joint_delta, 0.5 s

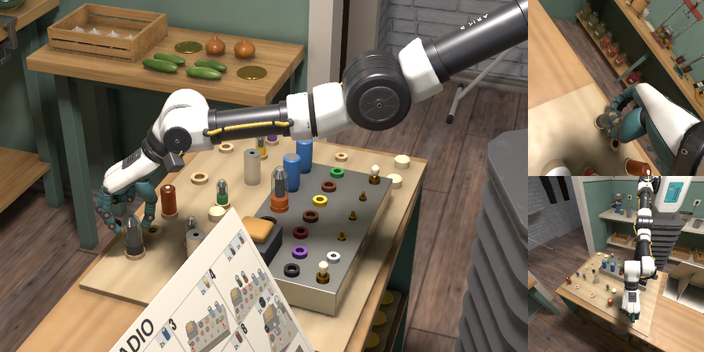R joints 53 3 29 7 -45 -8, 688 -250 79, -1 0 -100, 100 7 -1, 32, tips 15 23 124, 24 70 126, 6 71 125, -10 40 66, -21 39 59. Torso joints 458. Base. Camera 483 873 882, -2 -85 -53, -100 2 0

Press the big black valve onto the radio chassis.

R505500485501510498492t500500500i500496499m500491500r500500500l500500499 B500500500
